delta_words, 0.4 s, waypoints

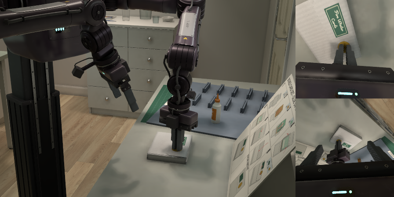R -59 398 1033, 35 92 18, -46 0 89, 110. L 101 563 1068, 1 100 0, 80 0 -60, 6. Base. Camera 600, 1 36 93, 100 -2 0

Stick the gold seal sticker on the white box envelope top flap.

R right 1 L up 12 tipaway 0 open 2 B500500500
